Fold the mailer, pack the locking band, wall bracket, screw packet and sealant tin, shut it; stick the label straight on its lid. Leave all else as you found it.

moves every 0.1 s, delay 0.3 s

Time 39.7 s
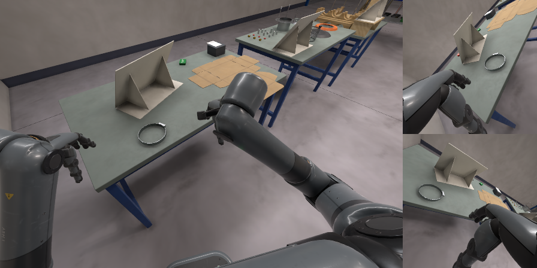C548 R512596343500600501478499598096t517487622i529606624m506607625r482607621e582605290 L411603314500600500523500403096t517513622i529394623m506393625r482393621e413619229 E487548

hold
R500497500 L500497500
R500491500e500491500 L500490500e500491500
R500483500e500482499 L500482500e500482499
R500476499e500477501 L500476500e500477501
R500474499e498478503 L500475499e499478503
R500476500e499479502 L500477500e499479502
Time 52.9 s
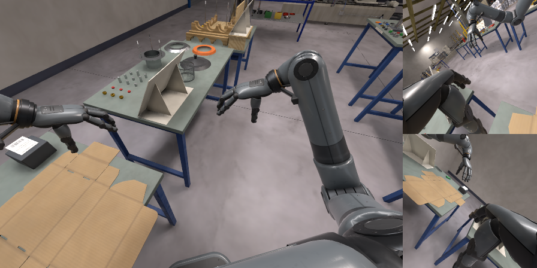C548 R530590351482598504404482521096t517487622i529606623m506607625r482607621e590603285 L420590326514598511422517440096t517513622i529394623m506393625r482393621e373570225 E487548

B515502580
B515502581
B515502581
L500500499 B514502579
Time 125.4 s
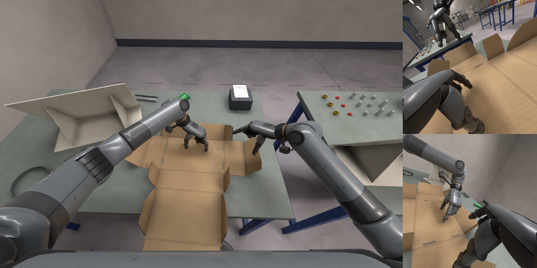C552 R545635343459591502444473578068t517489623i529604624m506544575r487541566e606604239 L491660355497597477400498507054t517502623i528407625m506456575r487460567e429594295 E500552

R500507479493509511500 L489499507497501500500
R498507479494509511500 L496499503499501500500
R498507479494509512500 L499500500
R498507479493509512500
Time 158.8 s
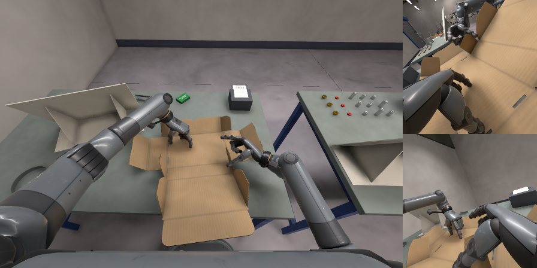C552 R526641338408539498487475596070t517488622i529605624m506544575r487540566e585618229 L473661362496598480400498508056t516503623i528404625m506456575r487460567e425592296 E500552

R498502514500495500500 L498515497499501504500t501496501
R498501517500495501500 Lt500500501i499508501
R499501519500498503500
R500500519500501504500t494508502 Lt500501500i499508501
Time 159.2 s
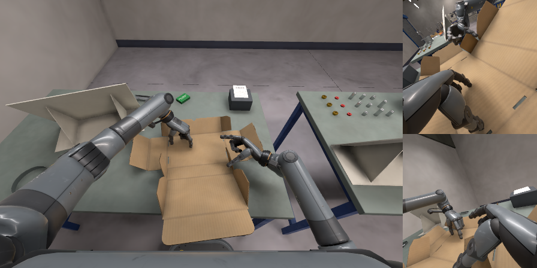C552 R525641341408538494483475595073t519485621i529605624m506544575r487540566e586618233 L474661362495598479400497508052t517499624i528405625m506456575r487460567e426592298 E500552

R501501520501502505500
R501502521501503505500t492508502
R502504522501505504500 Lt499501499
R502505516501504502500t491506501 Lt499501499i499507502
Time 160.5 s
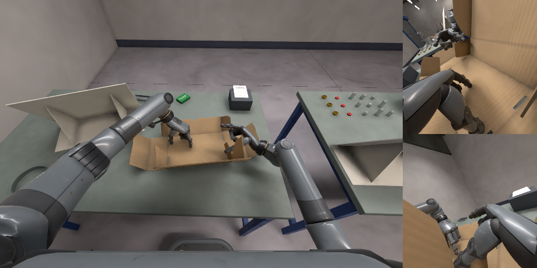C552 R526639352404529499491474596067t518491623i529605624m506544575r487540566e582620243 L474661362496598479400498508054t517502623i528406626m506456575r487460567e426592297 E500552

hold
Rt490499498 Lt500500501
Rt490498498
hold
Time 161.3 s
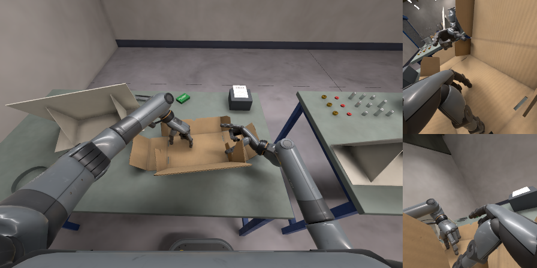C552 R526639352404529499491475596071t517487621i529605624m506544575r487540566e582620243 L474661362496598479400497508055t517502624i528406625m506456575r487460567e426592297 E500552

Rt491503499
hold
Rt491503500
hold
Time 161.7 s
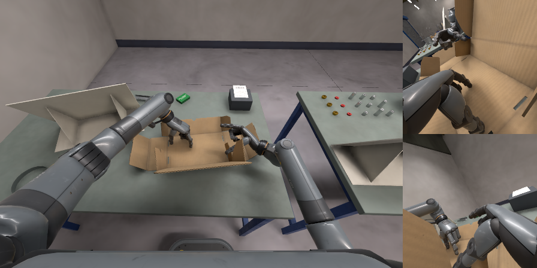C552 R526639352404529499491475596072t517486621i529605624m506544575r487540566e582620243 L474661362496598479400498508054t517502624i528406625m506456575r487460567e426592297 E500552

hold
Rt492500499 Li499508500
Rt492499499
hold
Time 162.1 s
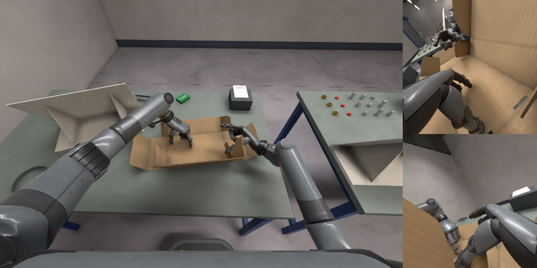C552 R526639352404529499491475596069t516489622i529605624m506544575r487540566e582620243 L474661362496598479400498508054t517501624i528406626m506456575r487460567e426592297 E500552

Rt492498498
Lt500499499
Rt492498498
hold
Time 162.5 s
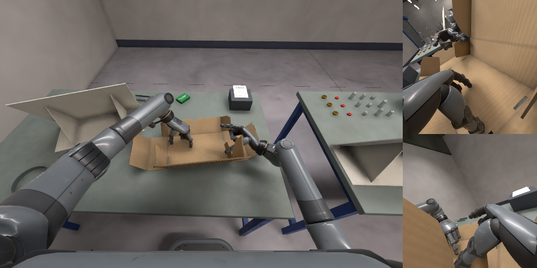C552 R526639352404529499491475596069t516489622i529605624m506544575r487540566e582620243 L474661362496598479400497508055t517502624i528406625m506456575r487460567e426592297 E500552

Rt493499499 Lt500499500
hold
Rt493499498 Lt500499501
Rt493498498 Li499508502
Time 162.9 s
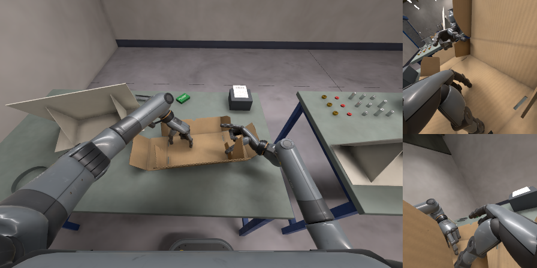C552 R526639352404529499491475596070t516488622i529605624m506544575r487540566e582620243 L474661362496598479400497508055t517502623i528406625m506456575r487460567e426592297 E500552

Rt492497498
Rt492497498
Rt492496497 Lt500499500
Rt492496497
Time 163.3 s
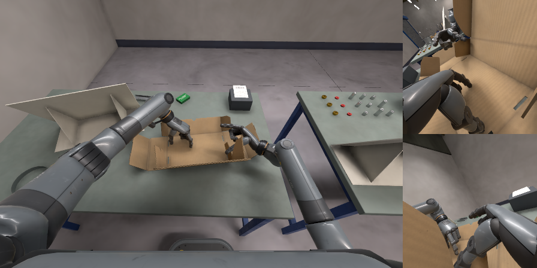C552 R526639352404529499491475596072t517486621i529605624m506544575r487540566e582620243 L474661362496598479400497508054t517501624i528406625m506456575r487460567e426592297 E500552

hold
Rt492499498
Li499508500
Rt492501499
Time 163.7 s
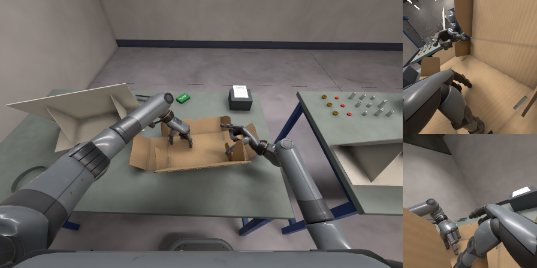C552 R526639352404529499491475596075t517483620i529605624m506544575r487540566e582620243 L474661362496598479400498508054t517501624i528406625m506456575r487460567e426592297 E500552

hold
Rt492502499 Lt500500501
hold
hold
Rt492500499 Lt500499500
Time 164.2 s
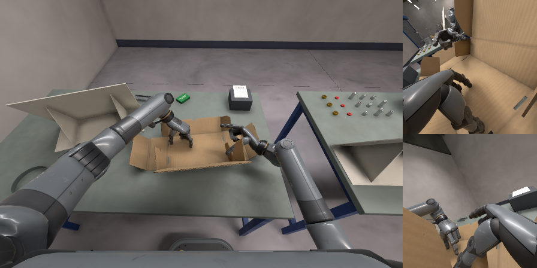C552 R526639352404529499491475596075t517483619i529605624m506544575r487540566e582620243 L474661362496598479400497508054t517502623i528406625m506456575r487460567e426592297 E500552

hold
Lt500499499
Li499508502
hold
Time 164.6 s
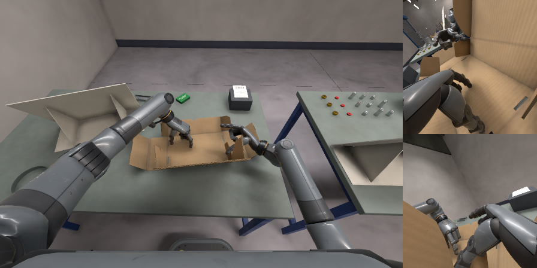C552 R526639352404529499491474596074t517484619i529605624m506544575r487540566e582620243 L474661362495598479400497508054t517502624i528406625m506456575r487460567e426592297 E500552

Li499508502
hold
hold
hold
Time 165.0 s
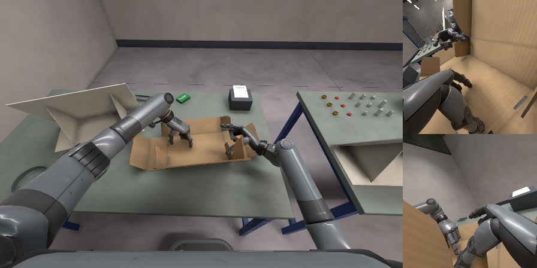C552 R526639352404529499491474596074t517484619i529605624m506544575r487540566e582620243 L474661362496598479400498508054t517501623i528406625m506456575r487460567e426592297 E500552

hold
Lt500501500
Li499508500
hold
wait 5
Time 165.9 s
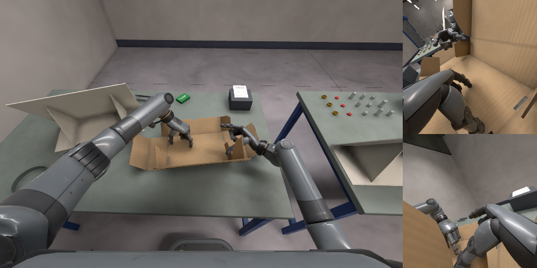C552 R526639352404529499491474596074t517484619i529605624m506544575r487540566e582620243 L474661362496598479400497508055t517502623i528406625m506456575r487460567e426592297 E500552

Lt500500501
R501506506501501501500
R501506512502503502500 Lt500499501i499508502
R501507516503505502500
R502508517503506502500
R502508516502506502500 Lt500500499i499507501
R502509513502505502500
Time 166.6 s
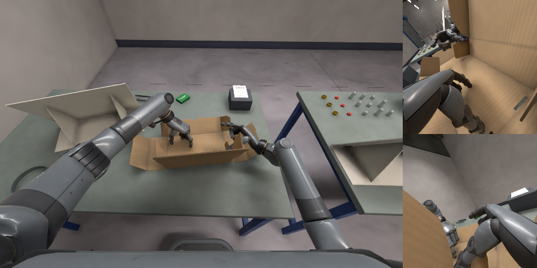C552 R526639357404527504497473596074t516484619i529605624m506544575r487540566e580620244 L474661362496598479400497508054t517501624i528406625m506456575r487460567e426592297 E500552

R502508511502504501500 L496516497
R501507508502503501500
Rt496499499
R500505503t497498499
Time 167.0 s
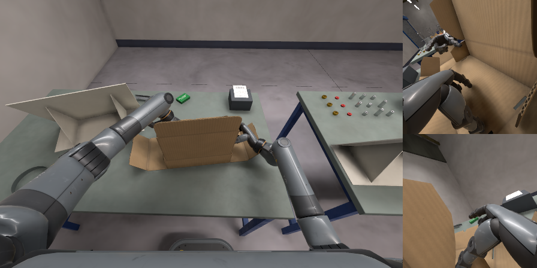C552 R527641361404525511503471596073t514485619i529605624m506544575r487540566e576621246 L474661362496598479400498508054t517501623i528406625m506456575r487460567e426592297 E500552

Li499508500
Rt498498499
hold
hold
Rt498499499
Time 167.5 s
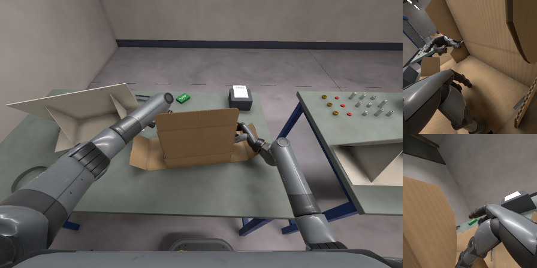C552 R527641362404524512504470595074t514484619i529605624m506544575r487540566e575621247 L474661362496598479400498508054t517502623i528406625m506456575r487460567e426592297 E500552

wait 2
Rt498499499 Li499508502
hold
Rt499499500
hold
Lt499500501
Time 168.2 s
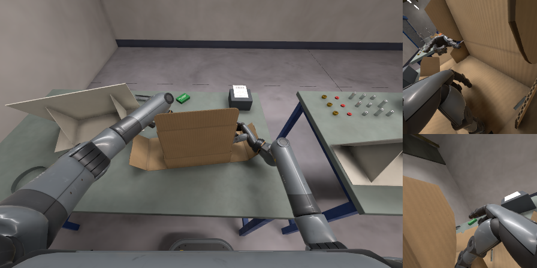C552 R527641362404524512504470595074t516484619i529605624m506544575r487540566e575621247 L474661362496598479400497508054t517502623i528406625m506456575r487460567e426592297 E500552

hold
hold
hold
hold
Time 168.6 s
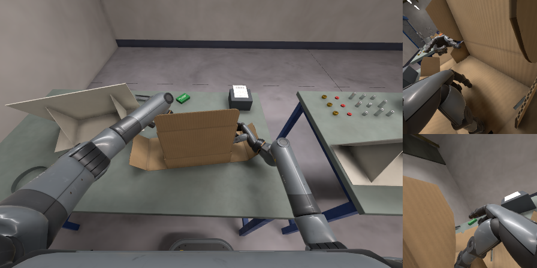C552 R527641362404524512505470595074t517484620i529605624m506544575r487540566e575621247 L474661362496598479400498508054t517501624i528406625m506456575r487460567e426592297 E500552

Rt497499499 Lt499500499
Li499507500
Lt499501499
hold
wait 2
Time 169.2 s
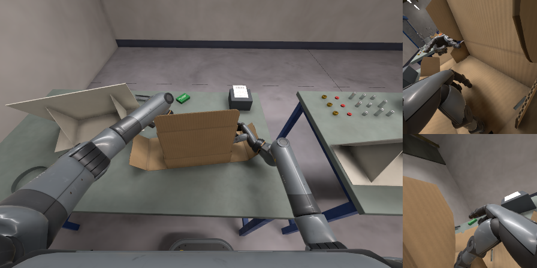C552 R527641362404524512505470595075t517483619i529605624m506544575r487540566e575621247 L474661362496598479400497508054t517501624i528406625m506456575r487460567e426592297 E500552

Rt496499499 Lt499500500
hold
Li499507502
hold
hold
Lt499499500
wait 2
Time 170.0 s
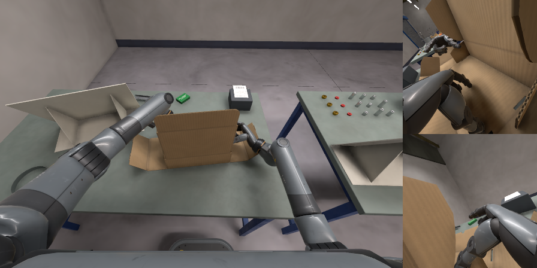C552 R527641362404524512505470595075t517483619i529605624m506544575r487540566e575621247 L474661362496598479400498508055t516502623i528406625m506456575r487460567e426592297 E500552

hold
Lt500499500
hold
Li499508500
hold
hold
Lt500499501
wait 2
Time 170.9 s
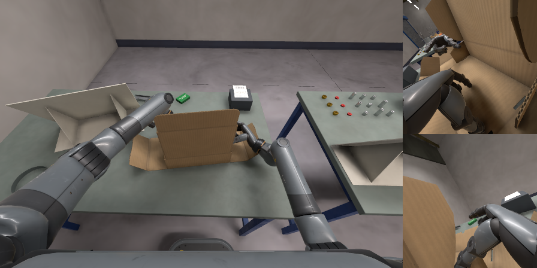C552 R527641362404524512505470595075t517483619i529605624m506544575r487540566e575621247 L474661362496598479400497508055t516502623i528406624m506456575r487460567e426592297 E500552

hold
Lt500499500i499508502
hold
hold
hold
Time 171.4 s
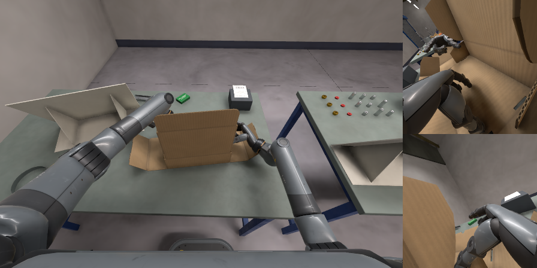C552 R527641362404524512505470595075t517483619i529605624m506544575r487540566e575621247 L474661362495598479400497508055t517502624i528406625m506456575r487460567e426592297 E500552

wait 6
Lt500499499
hold
hold
Li499509500
hold
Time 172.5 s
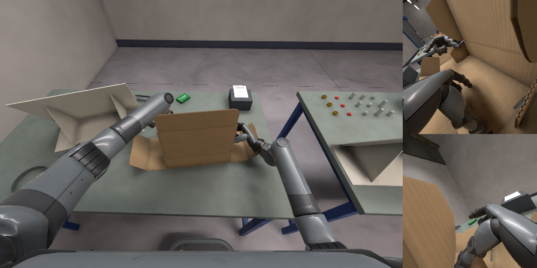C552 R527641362404524512505470595075t516483619i529605624m506544575r487540566e575621247 L474661362496598479400498508054t517502623i528406625m506456575r487460567e426592297 E500552

Lt501499501
Li499509501
hold
hold
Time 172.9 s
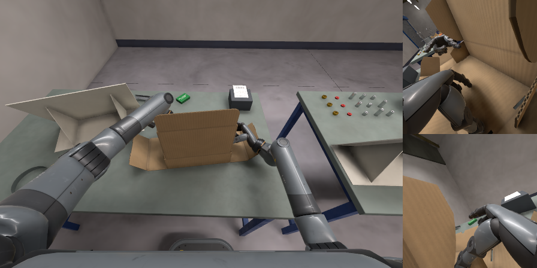C552 R527641362404524512505470595075t517483619i529605624m506544575r487540566e575621247 L474661362496598479400497508055t517502623i528406624m506456575r487460567e426592297 E500552

Li499509502
hold
hold
hold
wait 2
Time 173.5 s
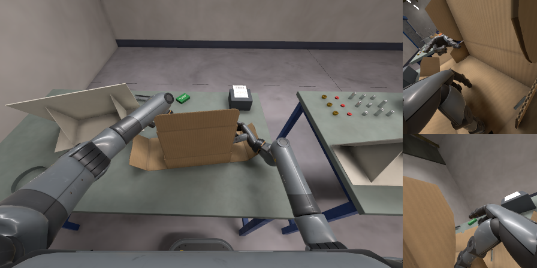C552 R527641362404524512505470595075t516483619i529605624m506544575r487540566e575621247 L474661362496598479400498508054t517502624i528406625m506456575r487460567e426592297 E500552

hold
hold
hold
hold
hold
Lt500498500
hold
hold
hold
Li499509501
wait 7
R500505501 L497493497t500496500i499507500
R500506501 L499471495498500505500t500493497i499509496
R500506500 L509454495497498503500t500489490i499508488
L517451490494496502500t500487485i499509485
R501505499 L522454488491494500500t500489487i499508488
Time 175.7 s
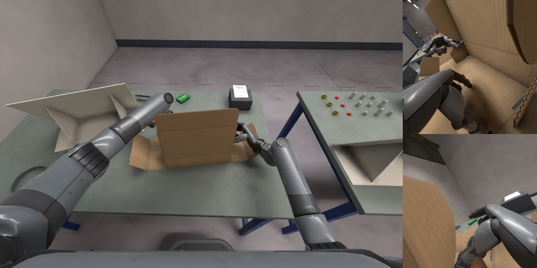C552 R527641361404524512505470595075t518483619i529605624m506544575r487540566e575621246 L473658360494597478400495508048t517499623i527413625m506456575r487460567e422591295 E500552

Rt494499499 L523457488490493499500t500491493i499509495e496491504
Rt493499499 L525459486490493499500t500496499i500499500
L527461484489493499500t501490498i499509497m500500499r500500498
Rt492499499 L529462483488492499500t500499499i500503499m500500501r500500499
